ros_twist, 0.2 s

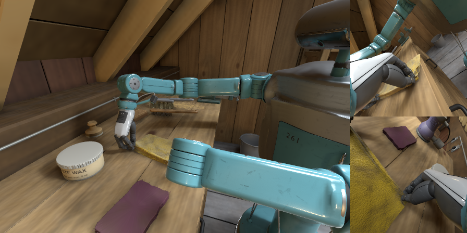R 660 -318 880, -18 -17 -97, 72 65 -25, 0, tips 16 38 125, 21 51 126, 5 48 125. L 524 -111 879, -12 -29 -95, 61 73 -30, 0, tips 15 -42 124, 22 -52 125, 4 -50 126. Camera 737 193 1205, -41 -82 -39, -89 45 -1

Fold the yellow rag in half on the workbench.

right_twist: {linear: {x: 0.012, y: 0.008, z: 0.000}, angular: {x: 0.00, y: 0.00, z: 0.00}}
right_gripper: {position: 0.000}
right_thumb: {thumb_x: -0.008, thumb_y: -0.096, thumb_z: 0.030}
right_index: {index_x: 0.008, index_y: 0.087, index_z: 0.025}
right_middle: {middle_x: -0.004, middle_y: 0.071, middle_z: 0.017}
left_twist: {linear: {x: 0.016, y: 0.008, z: 0.001}, angular: {x: 0.00, y: 0.00, z: 0.00}}
left_gripper: {position: 0.000}
left_thumb: {thumb_x: -0.008, thumb_y: 0.097, thumb_z: 0.029}
left_index: {index_x: 0.003, index_y: -0.081, index_z: 0.019}
left_middle: {middle_x: -0.005, middle_y: -0.071, middle_z: 0.015}
